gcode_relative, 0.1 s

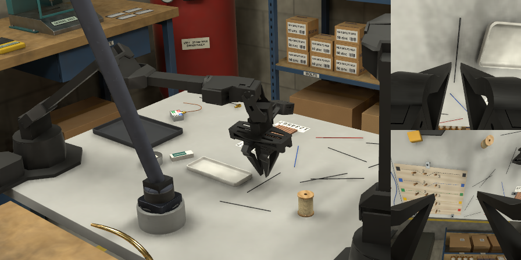R 331 -374 1136, -3 4 -100, -7 100 4, 66. L 259 -87 890, 15 -2 -99, 8 100 -1, 14. Camera -846 -836 1565, 70 60 -39, 62 -78 -7

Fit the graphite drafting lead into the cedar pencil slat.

T2 G91 G1 X-0.4 Y-0.3 Z-5.8 A0.1 B-0.1 C-0.1 S13.9
